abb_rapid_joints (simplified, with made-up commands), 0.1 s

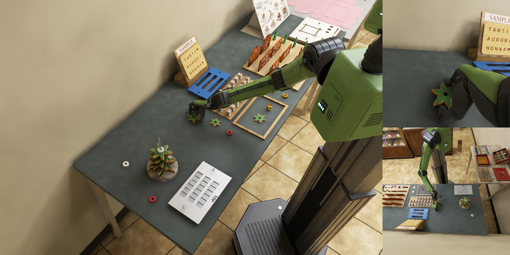R joints -10 37 73 -34 97, 416 -510 6, 41 13 -90, 31 -95 0, 37, tips 15 11 112, 15 82 114, 6 44 74, -10 40 66. Torso joints 890. Base. Camera 668 526 1159, -15 -64 -76, -98 22 1
MoveAbsJ [-10.4,36.9,73.0,-33.5,96.9], v10, fine, tool0;
g_MoveTo 36.6;
Set_thumb [14.9,11.3,112.4];
Set_index [14.6,82.0,113.6];
Set_middle [6.2,43.6,74.1];
Set_ring [-10.0,40.4,65.7];
Set_torso [890.4];
Set_base [0.0,0.0,0.0];

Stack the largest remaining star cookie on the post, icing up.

MoveAbsJ [-10.1,36.7,72.1,-32.9,96.4], v40, fine, tool0;
g_MoveTo 34.4;
Set_thumb [15.8,15.2,109.4];
Set_index [15.6,78.0,110.6];
Set_middle [6.3,43.7,73.8];
Set_ring [-10.0,40.3,64.9];
